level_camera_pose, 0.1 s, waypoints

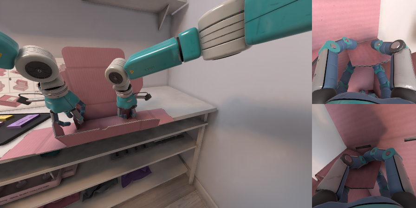R -119 233 431, -1 92 40, -71 27 -65, 4, tips 0 2 118, 9 0 116, 0 20 120, -15 0 117. L -313 208 346, -13 93 35, -88 -27 39, 36, tips 0 24 123, 24 0 123, 0 -25 123, -25 0 123. Base. Head -21 23. Camera 1054, 0 39 92, 100 0 0
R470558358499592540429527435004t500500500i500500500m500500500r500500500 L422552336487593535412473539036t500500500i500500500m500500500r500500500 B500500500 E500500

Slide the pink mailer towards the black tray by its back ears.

R470561358499593537429525434000t500515488i489500493m500484491r513500493 L422545336487593535412473539037 E500496
